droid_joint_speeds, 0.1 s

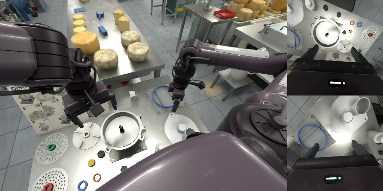R joints 83 89 -92 121 -82 -5 76, 345 -389 181, 0 0 -100, -70 71 0, 110. L joints 153 -1 -130 114 -27 44 -152, 374 -29 341, 0 0 -100, -1 100 0, 110. Torso joints 790. Base. Camera 117 -45 714, 51 -34 -79, -55 -84 0

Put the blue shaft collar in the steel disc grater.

[0.00, 0.00, 0.00, 0.00, 0.00, 0.01, 0.00, 0.36, -0.24, 0.18, -0.15, 0.45, -0.07, -0.58, 0.48, 0.36, 0.000, 0.000, 0.000, 0.00]
